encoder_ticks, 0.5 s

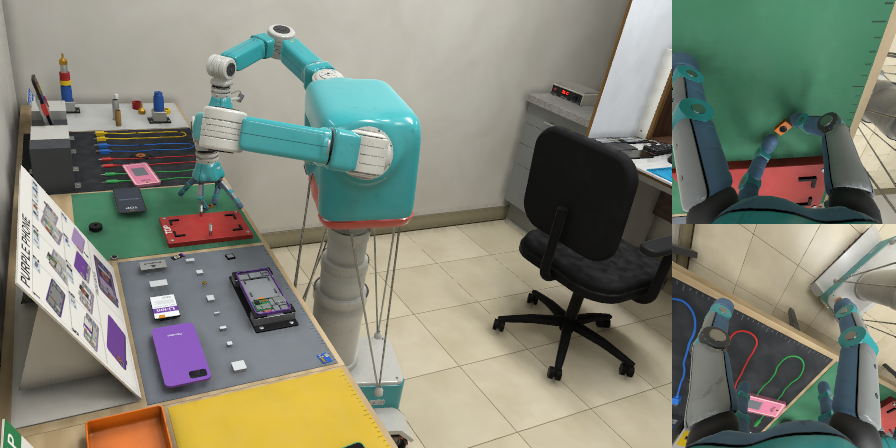R joints 88 89 -82 125 100 -79 -36, 379 -340 102, 0 0 -100, 0 100 0, 126, tips 0 -73 123, 72 0 123, 0 72 123, -72 0 123. L joints 101 20 -93 88 -78 73 -36, 401 -19 13, -6 4 -100, -52 -85 0, 25, tips 0 19 123, 96 0 109, 0 -19 123, -96 0 109. Torso joints 336. Base. Camera 366 1455 740, -19 -87 -46, -98 16 11
3052,3064,1118,3473,3187,1148,1636,126,0,-73,123,72,0,123,0,72,123,-72,0,123,3197,2270,988,3049,1157,2875,1637,25,0,19,123,96,0,109,0,-19,123,-96,0,109,336,0,0,2048

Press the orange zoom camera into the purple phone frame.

3052,3064,1118,3473,3187,1148,1636,126,0,-73,123,72,0,123,0,72,123,-72,0,123,3200,2271,991,3050,1160,2878,1637,25,0,19,123,96,0,108,0,-20,124,-96,0,108,336,0,0,2048
